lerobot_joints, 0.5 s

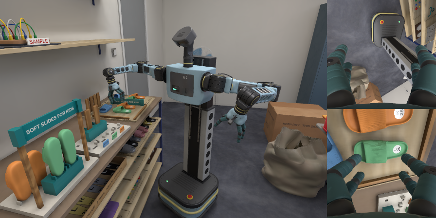R joints 80 106 -80 105 -74 96 61, 305 -487 111, -11 23 -97, -48 84 25, 67, tips 19 -42 131, 19 41 131, -19 42 131, -19 -42 131. L joints 102 118 -93 123 -68 105 -78, 242 413 138, -13 -37 -92, 6 -93 36, 112, tips 19 66 131, 19 -66 131, -19 -66 131, -19 66 131. Torso joints 655. Base. Camera 1074 782 594, -66 -66 -37, -70 71 -2
{"right_j1.pos": 79.6, "right_j2.pos": 105.7, "right_j3.pos": -79.8, "right_j4.pos": 105.3, "right_j5.pos": -74.1, "right_j6.pos": 95.9, "right_j7.pos": 61.2, "right_grip.pos": 60, "right_thumb_x.pos": 18.6, "right_thumb_y.pos": -41.6, "right_thumb_z.pos": 131.2, "right_index_x.pos": 18.6, "right_index_y.pos": 41.5, "right_index_z.pos": 131.2, "right_middle_x.pos": -18.6, "right_middle_y.pos": 41.8, "right_middle_z.pos": 131.2, "right_ring_x.pos": -18.6, "right_ring_y.pos": -41.6, "right_ring_z.pos": 131.0, "left_j1.pos": 102.0, "left_j2.pos": 117.8, "left_j3.pos": -92.8, "left_j4.pos": 122.7, "left_j5.pos": -67.5, "left_j6.pos": 104.7, "left_j7.pos": -77.8, "left_grip.pos": 100, "left_thumb_x.pos": 18.6, "left_thumb_y.pos": 66.1, "left_thumb_z.pos": 131.0, "left_index_x.pos": 18.6, "left_index_y.pos": -66.1, "left_index_z.pos": 131.0, "left_middle_x.pos": -18.6, "left_middle_y.pos": -66.1, "left_middle_z.pos": 131.0, "left_ring_x.pos": -18.6, "left_ring_y.pos": 66.1, "left_ring_z.pos": 131.0, "t1.pos": 654.8, "forward.pos": 0.0, "left.pos": 0.0, "turn_left.pos": 0.0}

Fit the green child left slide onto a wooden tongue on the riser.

{"right_j1.pos": 78.1, "right_j2.pos": 105.4, "right_j3.pos": -81.7, "right_j4.pos": 105.1, "right_j5.pos": -74.8, "right_j6.pos": 93.1, "right_j7.pos": 60.4, "right_grip.pos": 60, "right_thumb_x.pos": 18.6, "right_thumb_y.pos": -41.8, "right_thumb_z.pos": 131.2, "right_index_x.pos": 18.6, "right_index_y.pos": 41.8, "right_index_z.pos": 131.2, "right_middle_x.pos": -18.6, "right_middle_y.pos": 41.7, "right_middle_z.pos": 131.2, "right_ring_x.pos": -18.6, "right_ring_y.pos": -41.6, "right_ring_z.pos": 130.8, "left_j1.pos": 102.0, "left_j2.pos": 117.8, "left_j3.pos": -92.8, "left_j4.pos": 122.7, "left_j5.pos": -67.6, "left_j6.pos": 104.7, "left_j7.pos": -77.8, "left_grip.pos": 100, "left_thumb_x.pos": 18.6, "left_thumb_y.pos": 66.1, "left_thumb_z.pos": 131.0, "left_index_x.pos": 18.6, "left_index_y.pos": -66.1, "left_index_z.pos": 131.0, "left_middle_x.pos": -18.6, "left_middle_y.pos": -66.1, "left_middle_z.pos": 131.0, "left_ring_x.pos": -18.6, "left_ring_y.pos": 66.1, "left_ring_z.pos": 131.0, "t1.pos": 654.8, "forward.pos": 0.1, "left.pos": 0.0, "turn_left.pos": 0.0}
